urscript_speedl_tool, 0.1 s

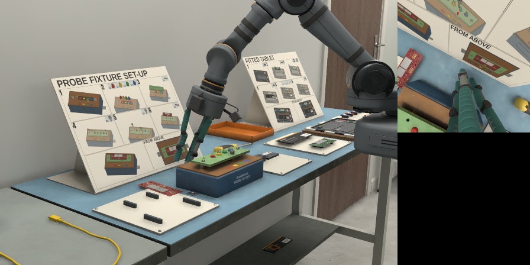R -33 394 1372, -34 94 -3, -52 -17 84, 28. Base. Camera 429, 0 23 97, 100 -1 0

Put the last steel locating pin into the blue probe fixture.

speedl(in_tool([-0.002, -0.001, 0.003, 0.00, 0.00, 0.00]), a=5)
rq_move(231)
set_base([0.000, 0.000, 0.00])
